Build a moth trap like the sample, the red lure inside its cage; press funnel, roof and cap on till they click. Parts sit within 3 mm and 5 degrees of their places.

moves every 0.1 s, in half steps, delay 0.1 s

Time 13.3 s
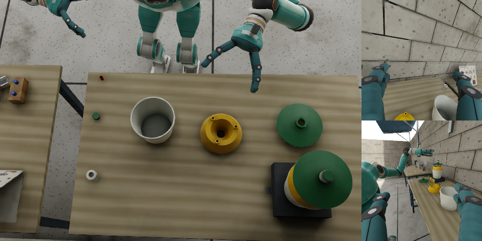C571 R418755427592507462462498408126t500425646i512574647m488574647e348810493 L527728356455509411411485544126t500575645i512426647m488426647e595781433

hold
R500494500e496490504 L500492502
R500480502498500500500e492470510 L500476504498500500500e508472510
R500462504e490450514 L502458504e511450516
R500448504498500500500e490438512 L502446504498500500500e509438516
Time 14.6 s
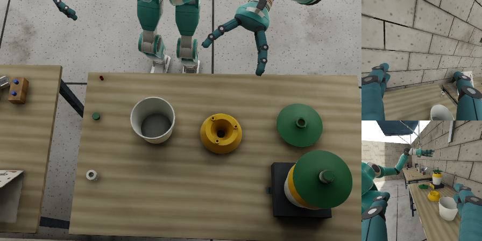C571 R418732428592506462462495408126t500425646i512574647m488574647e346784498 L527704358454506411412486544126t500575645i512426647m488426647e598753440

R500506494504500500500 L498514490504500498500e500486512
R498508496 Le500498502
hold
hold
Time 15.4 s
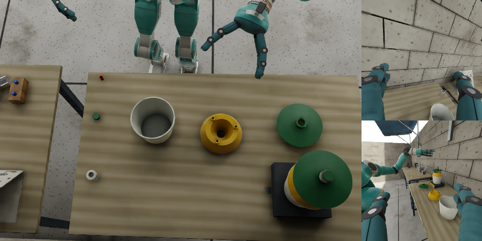C571 R418732427592507461462498408126t500425646i512574647m488574647e347780501 L526705356454509412412486545126t500575645i512426647m488426647e598749443

B524477468
B530471461
B534468456
L498498500 B534468456
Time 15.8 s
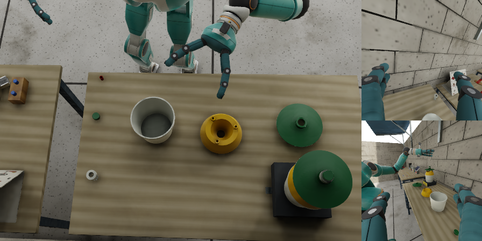C571 R397732424588507452453498412126t500425646i512574647m488574647e337780504 L499705343445509417416486553126t500575645i512426647m488426647e581749425

B532470458
B527475465
B520481474
B511489485
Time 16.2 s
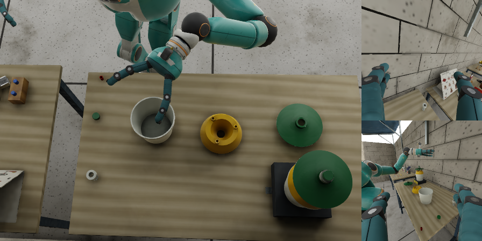C571 R373732423582506443443498418126t500425646i512574647m488574647e322780511 L464705330436509424423486562126t500575645i512426647m488426647e555749401

hold
hold
hold
hold
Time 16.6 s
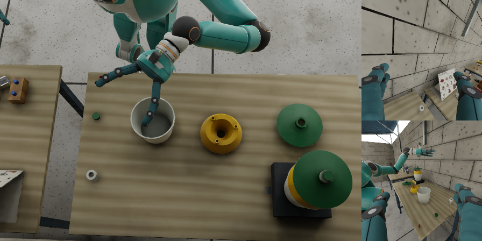C571 R371732424581507441441497419126t500425646i512574647m488574647e319780512 L460705330435509425424486564126t500575645i512426647m488426647e549749397

hold
hold
hold
hold
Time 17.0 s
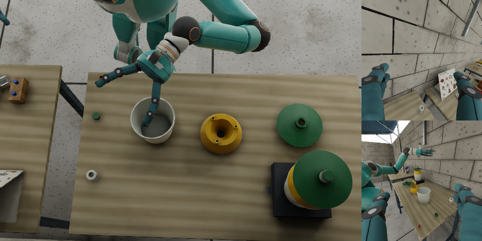C571 R371732424581506441441498419126t500425646i512574647m488574647e319780512 L460705330435509425424486564126t500575645i512426647m488426647e549749397

hold
hold
L500500500 E507502
E529506
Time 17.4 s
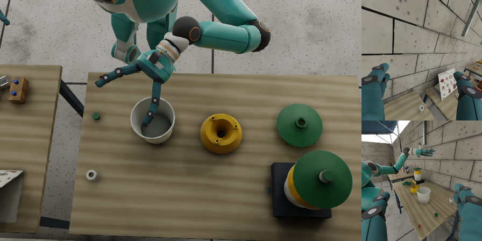C571 R371732424581506441441498419126t500425646i512574647m488574647e319780512 L460705330435509425424486564126t500575645i512426647m488426647e549749397

E561513
E589519
E602522
E594521
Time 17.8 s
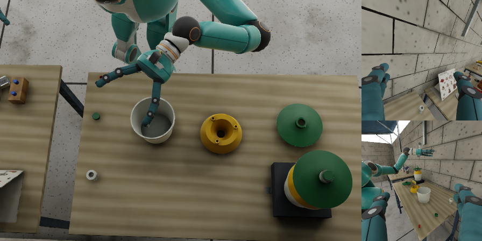C571 R371732424581506441441498419126t500425646i512574647m488574647e319780512 L460705329435509425424486564126t500575645i512426647m488426647e549749397

E566515
hold
hold
hold
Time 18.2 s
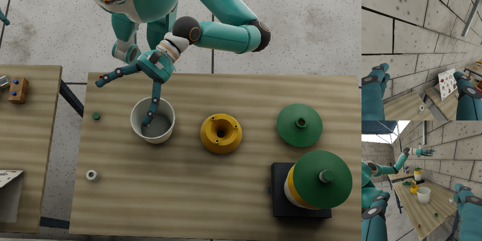C571 R371732424581506441441498419126t500425646i512574647m488574647e319780512 L460705330435509425424486564126t500575645i512426647m488426647e549749397

hold
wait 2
L518500504501498498500
L542500509504496495500
L569508514507494492500
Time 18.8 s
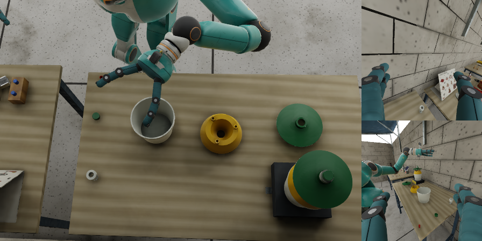C571 R371732424581506441441498419126t500425646i512574647m488574647e319780512 L461705330435509424424486563126t500575645i512426647m488426647e550749398

L589518519510492489500
L594534521515490486500
L591546520516488485500
L583562517517488483500
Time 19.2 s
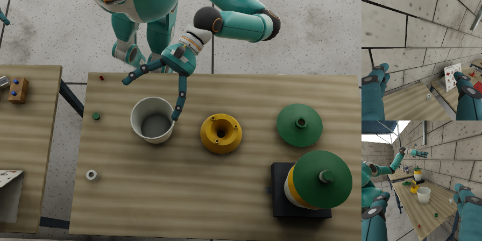C571 R371732424581506441441498419126t500425646i512574647m488574647e319780512 L479709334441520422419487558126t500575645i512426647m488426647e559750408

L575572516519488481500e517532542
L569578514521486482500
L564584512523486483500
L557588512523486483500
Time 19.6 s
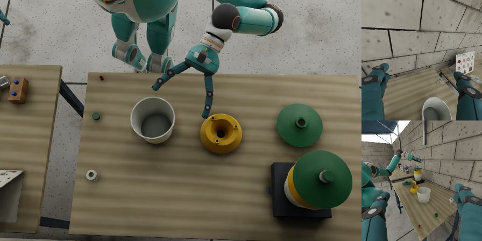C571 R371732424581506441441498419126t500425646i512574647m488574647e319780512 L496725337452537421413491549126t500575645i512426647m488426647e563757418

L553590513523486483500
L549592511525486483500
L548594509525488483500
L544596507524488485500
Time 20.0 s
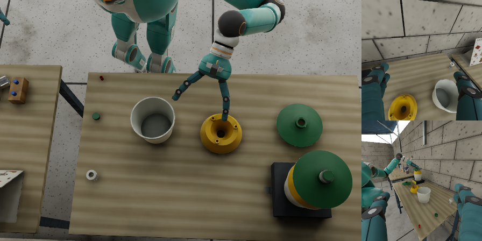C571 R371732424581506441441498419126t500425646i512574647m488574647e319780512 L509747340467558426407495537126t500575645i512426647m488426647e566761428

L540598508526488488500
L537598509526488488500
L535600508523488489500
L532602505522488491500
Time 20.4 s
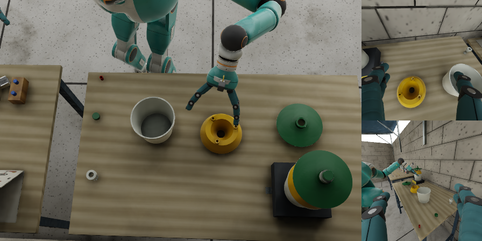C571 R371732424581506441441498419126t500425646i512574647m488574647e319780512 L517766342478572434404497529126t500575645i512426647m488426647e568762433

L530602504522490491500e497516509
L526602505520492492500
L521596506517492493500
L516574504512494496500
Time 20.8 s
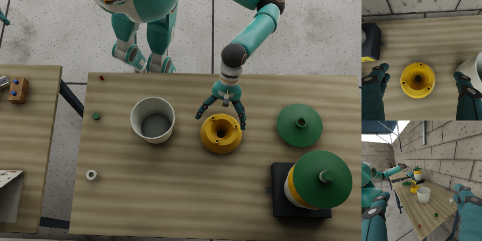C571 R371732424581507441441498419126t500425646i512574647m488574647e319780512 L524789343487583446402499521126t500575645i512426647m488426647e567765436

L510552501507496498500
L504528501504498499500
hold
hold
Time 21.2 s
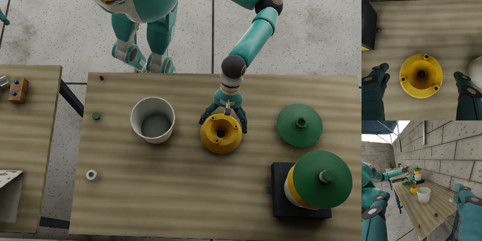C571 R371732424581507441441498419126t500425646i512574647m488574647e319780512 L526801344491587451402500518126t500575645i512426647m488426647e566768437

hold
hold
L499518497
L498538499
L498550499
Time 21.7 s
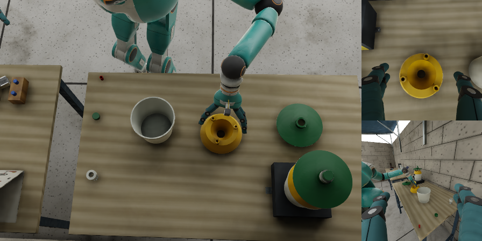C571 R371732424581506441441498419126t500425646i512574647m488574647e319780512 L526802343491587451402500518126t500575645i512426647m488426647e566768436

L498548499
L498546499e490524511
L500538500e490522509
L500522500
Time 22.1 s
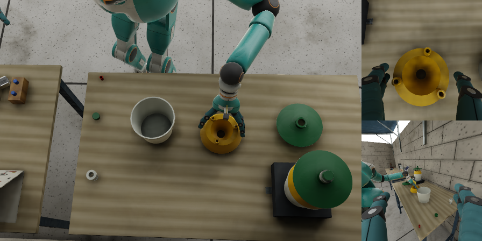C571 R371732424581506441441498419126t500425646i512574647m488574647e319780512 L526813343491587451402500518126t500575645i512426647m488426647e564772438

hold
hold
hold
Lt500496500i500504500m500504500
Lt500495500i500505500m500505500
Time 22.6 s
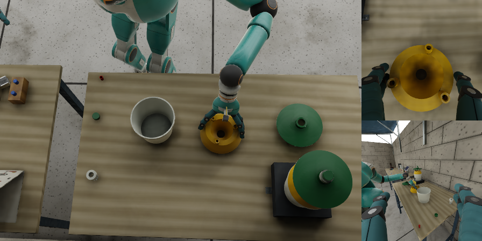C571 R371732424581506441441498419126t500425646i512574647m488574647e319780512 L526816343491587451402500518126t500575645i512426647m488426647e564774439

Lt500495500i500505500m500505500
Lt500501500i500504500m500499500
Lt500499501i500501500m500502501
Lt500492503i500504502m500508503
Lt500484504i500509503m500513504
Lt500480504i500513503m500516504
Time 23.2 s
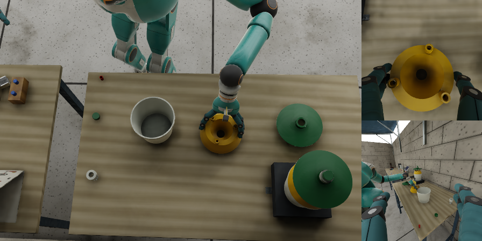C571 R371732424581506441441498419126t500425646i512574647m488574647e319780512 L526815343491587451402500518123t500571646i512433647m488429647e564774439

L500498500t500482504m500516504
L499486502m500517503
L497466501
L493436502
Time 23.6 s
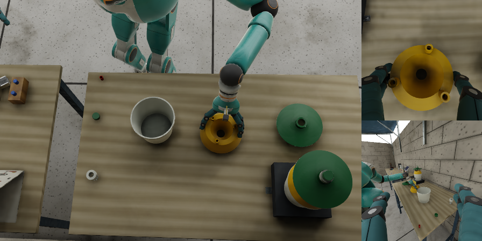C571 R371732424581507441441498419126t500425646i512574647m488574647e319780512 L526813344491587451402500518121t500570646i512435648m488430647e564773439

L486414503500502500500
L473408505500504500500e508466471
L461410507500504500500e502470465
L450414510500504500500
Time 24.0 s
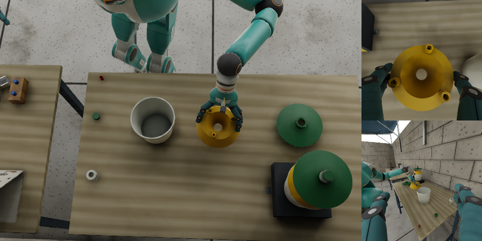C571 R371732424581506441441497419126t500425646i512574647m488574647e319780512 L522796345490587451402500520121t500570646i512435648m488430646e566767435

L441420511500504500500
L426440510500504500500
L413460511500504500500
L405478511500504500500
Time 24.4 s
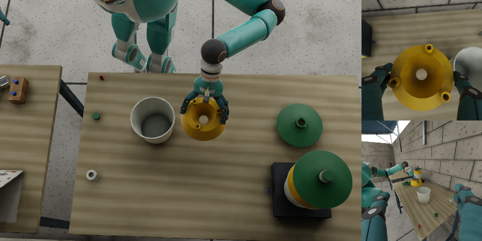C571 R371732424581506441441498419126t500425646i512574647m488574647e319780512 L507781347489586451403500522121t500570646i512435648m488430646e565759424

L400488511502506501500e464484430
L399496509e454496426
L399500509500504500500e443504427
L402506507500504500500e436514430
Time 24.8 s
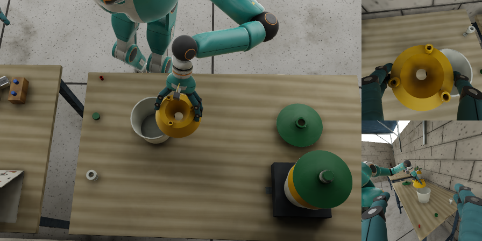C571 R371732424581507441441498419126t500425646i512574647m488574647e319780512 L486779349488587452403500525121t500570646i512435648m488430646e558755409

L406504507499504502500
L428508506
L452504504499502502500
L476502502500502500500
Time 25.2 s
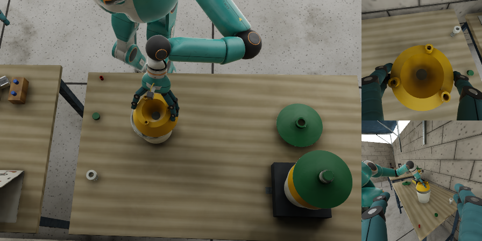C571 R371732424581507441441498419126t500425646i512574647m488574647e319780512 L468780350487587452404500527121t500570646i512435648m488430646e542759395

hold
hold
hold
hold
L499512502499500502500
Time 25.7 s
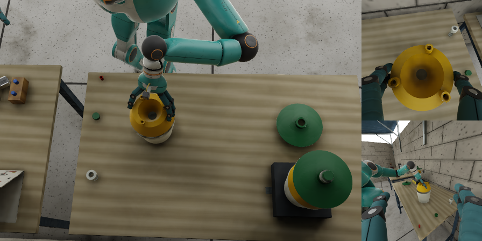C571 R371732424581506441441498419126t500425646i512574647m488574647e319780512 L467780351486587452404500528121t500570646i512435648m488430646e541759394

L499524502499500504500
L501526503
L501520503
hold
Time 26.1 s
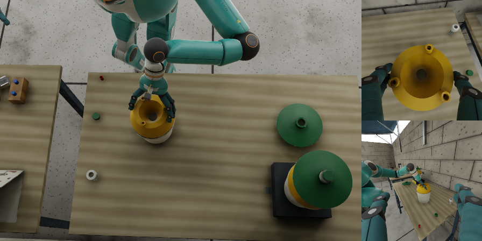C571 R371732424581506441441498419126t500425646i512574647m488574647e319780512 L467785351485586452404499528121t500570646i512435648m488430646e543761396

L498504499
hold
L500500500
hold
L502510501
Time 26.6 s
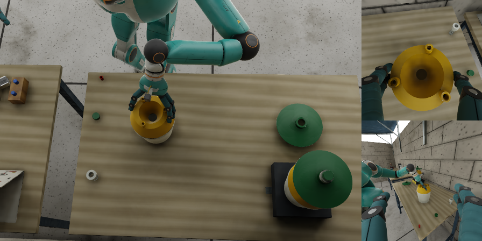C571 R371732424581506441441498419126t500425646i512574647m488574647e319780512 L466786351485586452404499528121t500570646i512435648m488430646e543762396

L500520500
L500526500
L500534500
L502534501503500499500
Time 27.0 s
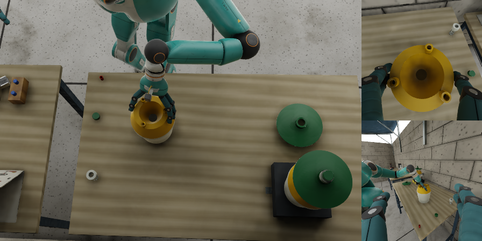C571 R371732424581506441441497419126t500425646i512574647m488574647e320780512 L466787351484585450404499528122t500570646i512434648m488429646e543762397

hold
hold
hold
L502518501
L502508501
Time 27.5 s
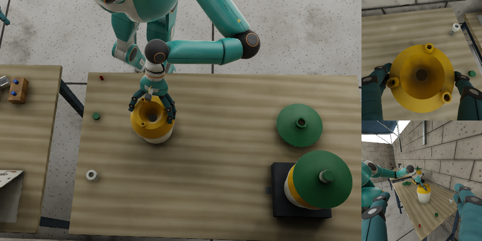C571 R371732424581506441441498419126t500425646i512574647m488574647e320780512 L466788351484585449404499528123t500571646i512434647m488429646e544763398

L500498500
L500490500
L500490500t500481504m500515504
hold
